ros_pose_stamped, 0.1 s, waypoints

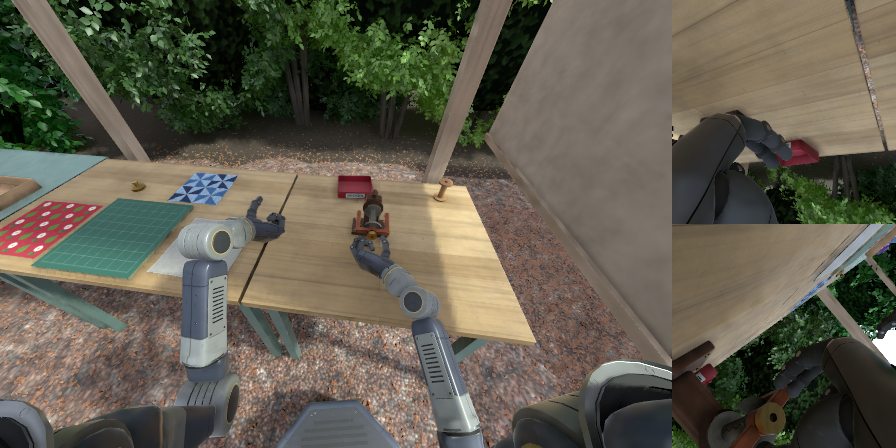R 544 -135 124, 98 -19 0, 18 93 -31, 49, tips 15 14 124, 24 78 125, 6 79 125, -10 40 66, -21 39 60. L 588 158 221, 100 -9 0, 4 45 89, 60, tips 15 -9 124, 24 -84 125, 6 -84 125, -10 -40 66, -21 -39 60. Base. Camera 114 -4 637, 70 -4 -71, -5 -100 0
right_pose: {position: {x: 0.5443, y: -0.1350, z: 0.1241}, orientation: {x: -0.042, y: 0.704, z: -0.177, w: 0.686}}
right_gripper: {position: 0.0491}
right_thumb: {thumb_x: 0.0152, thumb_y: 0.0145, thumb_z: 0.1243}
right_index: {index_x: 0.0237, index_y: 0.0785, index_z: 0.1255}
right_middle: {middle_x: 0.0065, middle_y: 0.0787, middle_z: 0.1254}
right_ring: {ring_x: -0.0104, ring_y: 0.0402, ring_z: 0.0662}
right_little: {little_x: -0.0214, little_y: 0.0391, little_z: 0.0598}
left_pose: {position: {x: 0.5883, y: 0.1583, z: 0.2206}, orientation: {x: 0.397, y: 0.585, z: 0.345, w: 0.617}}
left_gripper: {position: 0.0600}
left_thumb: {thumb_x: 0.0151, thumb_y: -0.0092, thumb_z: 0.1243}
left_index: {index_x: 0.0238, index_y: -0.0841, index_z: 0.1253}
left_middle: {middle_x: 0.0058, middle_y: -0.0845, middle_z: 0.1254}
left_ring: {ring_x: -0.0096, ring_y: -0.0404, ring_z: 0.0660}
left_little: {little_x: -0.0212, little_y: -0.0387, little_z: 0.0596}
base: {forward: 0.0000, left: 0.0000, turn_left: 0.000}

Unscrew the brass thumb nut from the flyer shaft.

right_pose: {position: {x: 0.5553, y: -0.1365, z: 0.1244}, orientation: {x: -0.042, y: 0.704, z: -0.181, w: 0.685}}
right_gripper: {position: 0.0417}
right_thumb: {thumb_x: 0.0152, thumb_y: 0.0185, thumb_z: 0.1243}
right_index: {index_x: 0.0237, index_y: 0.0735, index_z: 0.1255}
right_middle: {middle_x: 0.0065, middle_y: 0.0737, middle_z: 0.1254}
right_ring: {ring_x: -0.0095, ring_y: 0.0404, ring_z: 0.0659}
right_little: {little_x: -0.0208, little_y: 0.0389, little_z: 0.0594}
left_pose: {position: {x: 0.5884, y: 0.1582, z: 0.2212}, orientation: {x: 0.397, y: 0.585, z: 0.345, w: 0.617}}
left_gripper: {position: 0.0604}
left_thumb: {thumb_x: 0.0147, thumb_y: -0.0088, thumb_z: 0.1242}
left_index: {index_x: 0.0238, index_y: -0.0841, index_z: 0.1252}
left_middle: {middle_x: 0.0059, middle_y: -0.0843, middle_z: 0.1253}
left_ring: {ring_x: -0.0097, ring_y: -0.0396, ring_z: 0.0669}
left_little: {little_x: -0.0210, little_y: -0.0387, little_z: 0.0595}
base: {forward: -0.0001, left: 0.0004, turn_left: 0.001}
